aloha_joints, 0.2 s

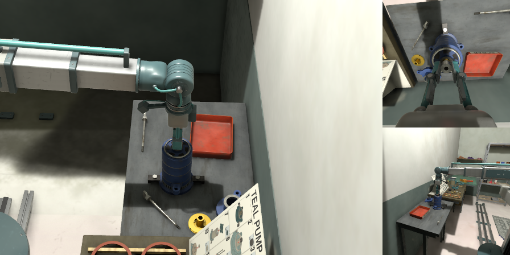R joints 0 87 124 124 0 -87 1, 756 -5 148, 0 0 -100, 3 100 0, 24. Torso joints 706. Base. Camera 745 -977 1252, 3 68 -73, 100 0 4
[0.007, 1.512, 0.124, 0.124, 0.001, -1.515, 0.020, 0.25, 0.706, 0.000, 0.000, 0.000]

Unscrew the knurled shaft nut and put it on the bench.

[0.007, 1.512, 0.124, 0.124, 0.000, -1.511, 0.019, 0.00, 0.706, 0.000, 0.000, 0.000]
